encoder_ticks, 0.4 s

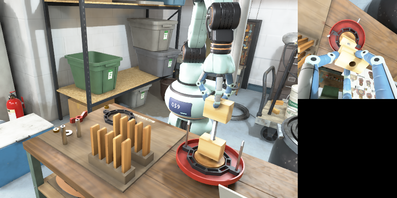R joints -33 28 80 1 67 -55, 467 316 278, 0 6 -100, 4 100 6, 47, tips 0 -31 146, 27 15 149, -28 15 149. Torso joints 320. Base. Camera 1120 529 549, -74 -54 -39, -60 80 4
1669,2363,2961,2058,2807,1426,47,0,-31,146,27,15,149,-28,15,149,320,0,0,2048

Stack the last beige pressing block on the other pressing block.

1671,2403,3025,2058,2703,1423,32,0,-23,143,14,9,145,-15,9,145,320,0,0,2048
